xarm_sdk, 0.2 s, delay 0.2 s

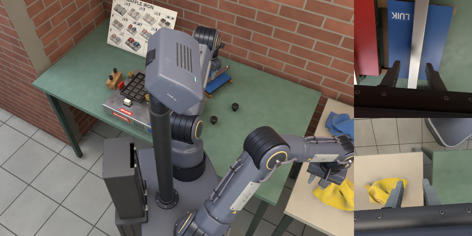R 513 -35 1041, 0 0 -100, -82 57 0, 36. L 252 695 904, -1 1 -100, 59 -81 -1, 48. Base. Camera -29 -502 2096, 5 61 -79, 99 -11 -1
right.set_servo_cartesian([512.5, -35.2, 1041.1, 179.8, 0.0, -124.6])
right.set_gripper_position(280)
left.set_servo_cartesian([252.0, 695.1, 903.6, -179.5, 0.0, 35.9])
left.set_gripper_position(373)
base.move(0.0, 0.0, 0.0)

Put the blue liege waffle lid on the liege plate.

right.set_servo_cartesian([512.5, -35.1, 1041.0, 179.8, 0.0, -124.6])
left.set_servo_cartesian([255.1, 691.9, 872.1, -179.8, -0.3, 35.4])
base.move(0.1, 0.0, 0.0)
